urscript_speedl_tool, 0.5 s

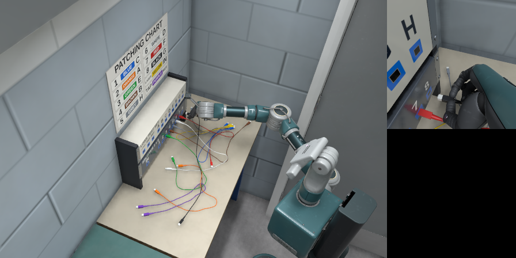R 28 1237 1284, -51 84 17, 40 5 92, 0, tips 17 36 106, 19 56 108, 6 45 63, -10 43 56, -22 42 51. Base. Camera 1345, 3 72 69, 100 -4 0

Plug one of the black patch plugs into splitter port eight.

speedl(in_tool([0.000, 0.000, 0.000, 0.00, 0.00, 0.00]), a=5)
rq_move(255)
set_thumb([0.002, 0.000, 0.000])
set_index([0.000, 0.000, 0.000])
set_middle([0.000, 0.000, 0.000])
set_ring([0.000, 0.000, 0.000])
set_little([0.000, 0.000, 0.000])
set_base([0.000, 0.000, 0.000])
